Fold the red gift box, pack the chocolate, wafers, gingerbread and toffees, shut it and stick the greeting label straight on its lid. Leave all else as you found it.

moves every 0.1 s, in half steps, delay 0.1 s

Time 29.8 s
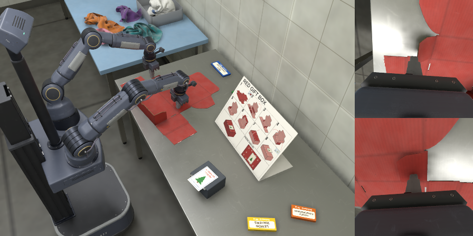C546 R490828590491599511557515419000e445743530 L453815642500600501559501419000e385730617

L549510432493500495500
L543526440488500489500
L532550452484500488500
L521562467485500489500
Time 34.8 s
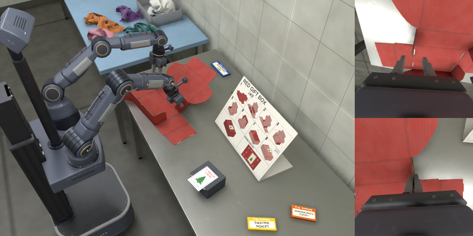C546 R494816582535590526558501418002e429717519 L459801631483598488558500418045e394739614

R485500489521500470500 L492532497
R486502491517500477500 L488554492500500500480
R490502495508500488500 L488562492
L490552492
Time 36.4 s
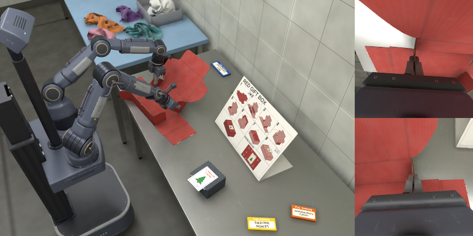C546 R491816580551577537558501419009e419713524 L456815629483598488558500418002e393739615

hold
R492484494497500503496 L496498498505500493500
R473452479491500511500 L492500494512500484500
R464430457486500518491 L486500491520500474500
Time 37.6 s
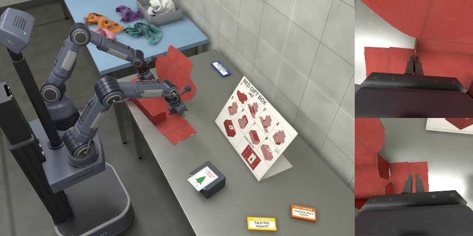C546 R497803547524596518558501418008e427711496 L451817625525595518558500419002e374714605

R534558437483500520500 L486514491518500475500
R523584460483500520492 L489516491515500481500
R509600481483500520500 L492518494508500490500
R502586496486500518500 L496518498
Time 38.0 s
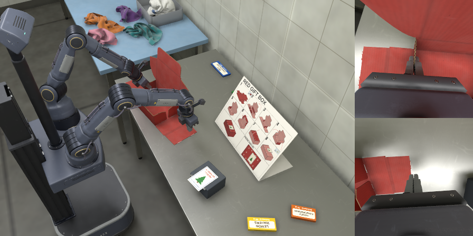C546 R505815533507600506558501418000e439721498 L449819624543585531558500419002e374710589

R497550503
L497516500
hold
hold
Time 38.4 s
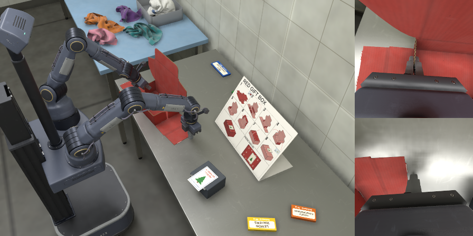C546 R506826533499600500558501418000e445729503 L448819624545584532558500419002e375710586

hold
hold
hold
R497496500
hold
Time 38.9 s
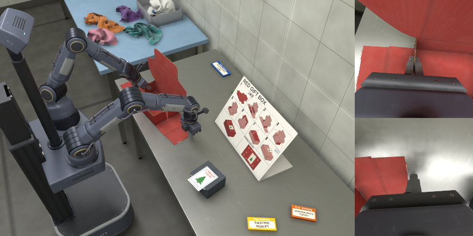C546 R506826533499600500558501418000e445729503 L448819623545584532558500419002e375710586

hold
hold
R497512503
R494524505499500499500
R489518512
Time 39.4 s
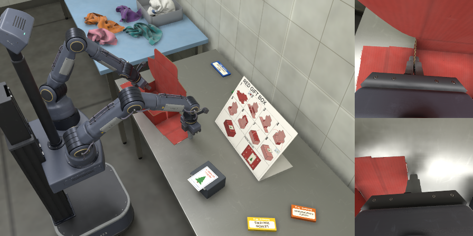C546 R505827533499600501558501418000e445729503 L448819623545584532558500419002e375710586

R486500518
R488478514
R491456511501500501500
R486442521510498508500
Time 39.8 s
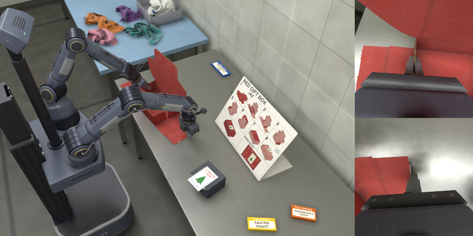C546 R504828535500600499558500418000e445729504 L448819623544584532558500419002e375710586

R480440529521498514500
R470446541527500518500
R465454551531500523500
R467484547533500524500
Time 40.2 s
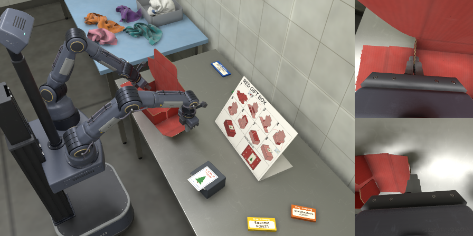C546 R501816539492599510557513419000e442725499 L448819624544584532559500419002e375710586

R476518533533500524500
R483528520533500524500
R488518516533498521520
R485478519532498511500
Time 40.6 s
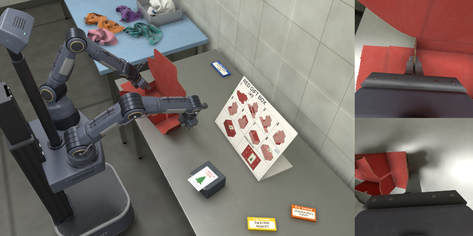C546 R496817546476591533553541425000e447731494 L448819624544584532558500419002e375710586

R477444529531500504540
R470438541528500504539
R465456548524498508540
R456472559522498512527
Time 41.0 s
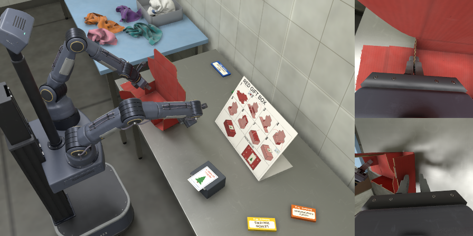C546 R492809551470581551550559437033e447730488 L448819624544584532558500419002e375711586

R449486565519498512500
R449496568
R453504564503498503500
R458508557
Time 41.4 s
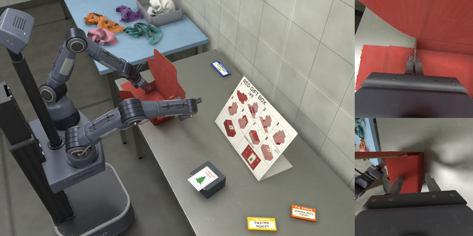C546 R483806565464571561546570446060e446730488 L448819624544584532558500419002e375710586

R461514549499500499500
R473520533489502488500
R488522514480504478497
R494520505477504472500
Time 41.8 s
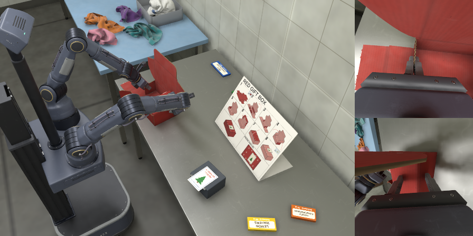C546 R476808575466573559548568444060e445728493 L448819624544584532558500419002e375710586

R497520503476504471494
R499522501477504472500
R500524500477506469492
R500526500479506468500
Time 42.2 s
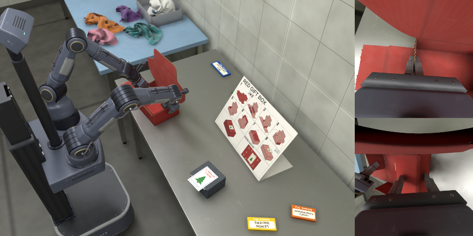C546 R475813575486588545558544431050e437720501 L448819624544584532558500419002e375711586

R499528499479506468490
R502530496480508469500
R500532497480508469490
R500532494480510469493
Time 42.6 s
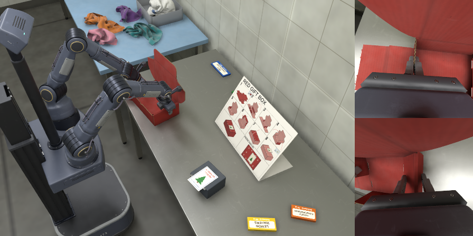C546 R476818575507594533561522424039e431716507 L448819624544584532558500419002e375711586

R499528496482510471506
R509524486480512472500
R518516475479512473500
R520504471479512473500
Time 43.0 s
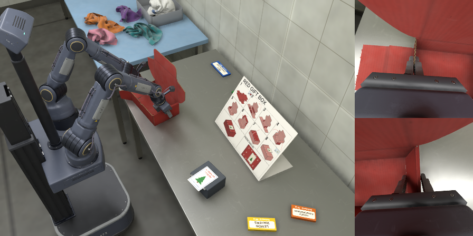C546 R477824573529594518557498418037e421714522 L448819624545584532558500419002e375711586

R517496474480512472500
R512492481487510482500
R508494485
R505508487
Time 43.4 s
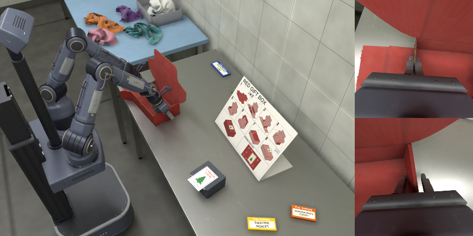C546 R480824569545589504549479415038e409714535 L448819623545584531557499418002e375710587

R502524490 L496512504501498504500
R500534492 L496512504
R500540492497500500500
R500538492
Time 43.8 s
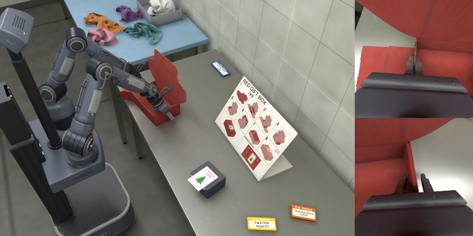C546 R480826569545589503548478415037e410716537 L449820623545584531557500418002e376711586

R502536493
hold
hold
hold
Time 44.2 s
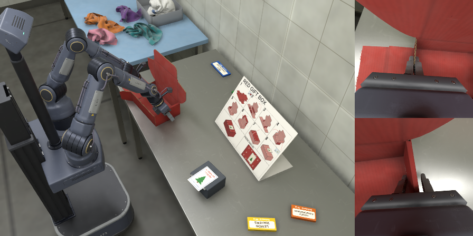C546 R480826568543590502549478416037e412716536 L449820623546583531557500418002e376711586

R503508494
R503486494
R506480495
R504482496
